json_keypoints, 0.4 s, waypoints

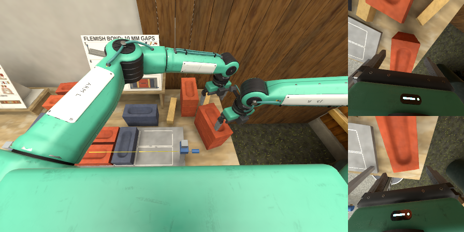R 395 -261 262, 0 1 -100, 29 -96 -1, 110. L 549 -216 262, 0 1 -100, 29 -96 -1, 110. Base. Head -1 56. Camera 127 -4 740, 56 -1 -83, -1 -100 0
{"right": {"points": [395.0, -261.9, 381.6, 376.1, -199.0, 261.9, 413.8, -323.4, 261.3]}, "left": {"points": [549.2, -216.7, 381.7, 567.8, -278.1, 261.2, 530.5, -153.5, 262.2]}, "base": [0.0, 0.0, 0.000], "head": [-0.014, 0.976]}

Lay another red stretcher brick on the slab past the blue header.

{"right": {"points": [394.2, -259.5, 303.3, 375.9, -196.4, 183.7, 412.6, -321.1, 183.0]}, "left": {"points": [547.5, -215.2, 303.4, 566.3, -277.4, 183.4, 530.0, -152.5, 183.4]}}
